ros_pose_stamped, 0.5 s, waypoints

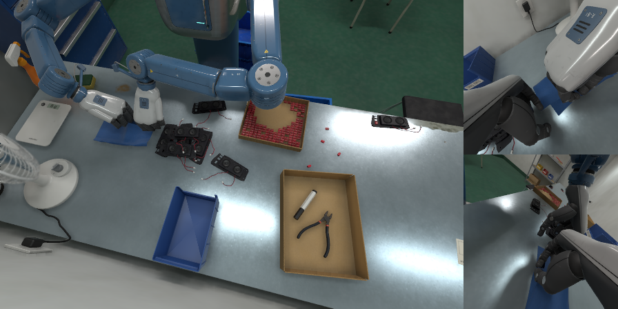R 582 -226 18, 1 1 -100, -3 100 1, 0, tips 23 59 171, 26 81 174, 7 61 97, -14 57 87, -30 56 79. L 566 -104 27, -19 -12 -98, -98 -8 20, 22, tips 21 -36 176, 21 -96 178, 9 -62 105, -14 -58 94, -30 -56 85. Camera 964 366 830, -36 -10 -93, -22 98 -2
right_pose: {position: {x: 0.5819, y: -0.2263, z: 0.0178}, orientation: {x: -0.014, y: 1.000, z: 0.005, w: 0.003}}
right_gripper: {position: 0.0000}
right_thumb: {thumb_x: 0.0226, thumb_y: 0.0588, thumb_z: 0.1713}
right_index: {index_x: 0.0264, index_y: 0.0805, index_z: 0.1736}
right_middle: {middle_x: 0.0071, middle_y: 0.0612, middle_z: 0.0975}
right_ring: {ring_x: -0.0139, ring_y: 0.0574, ring_z: 0.0872}
right_little: {little_x: -0.0297, little_y: 0.0565, little_z: 0.0785}
left_pose: {position: {x: 0.5662, y: -0.1045, z: 0.0268}, orientation: {x: 0.736, y: -0.668, z: -0.028, w: 0.108}}
left_gripper: {position: 0.0222}
left_thumb: {thumb_x: 0.0212, thumb_y: -0.0355, thumb_z: 0.1762}
left_index: {index_x: 0.0214, index_y: -0.0958, index_z: 0.1777}
left_middle: {middle_x: 0.0091, middle_y: -0.0623, middle_z: 0.1054}
left_ring: {ring_x: -0.0139, ring_y: -0.0575, ring_z: 0.0941}
left_little: {little_x: -0.0300, little_y: -0.0555, little_z: 0.0846}

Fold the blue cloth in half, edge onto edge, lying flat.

right_pose: {position: {x: 0.5815, y: -0.2264, z: 0.0187}, orientation: {x: -0.014, y: 1.000, z: 0.006, w: 0.003}}
right_gripper: {position: 0.0048}
right_thumb: {thumb_x: 0.0214, thumb_y: 0.0493, thumb_z: 0.1756}
right_index: {index_x: 0.0222, index_y: 0.0899, index_z: 0.1771}
right_middle: {middle_x: 0.0093, middle_y: 0.0626, middle_z: 0.0922}
right_ring: {ring_x: -0.0147, ring_y: 0.0596, ring_z: 0.0821}
right_little: {little_x: -0.0298, little_y: 0.0576, little_z: 0.0747}
left_pose: {position: {x: 0.5654, y: -0.1043, z: 0.0252}, orientation: {x: 0.736, y: -0.668, z: -0.027, w: 0.108}}
left_gripper: {position: 0.0236}
left_thumb: {thumb_x: 0.0214, thumb_y: -0.0354, thumb_z: 0.1762}
left_index: {index_x: 0.0206, index_y: -0.0981, index_z: 0.1778}
left_middle: {middle_x: 0.0089, middle_y: -0.0623, middle_z: 0.1050}
left_ring: {ring_x: -0.0140, ring_y: -0.0576, ring_z: 0.0936}
left_little: {little_x: -0.0296, little_y: -0.0556, little_z: 0.0846}
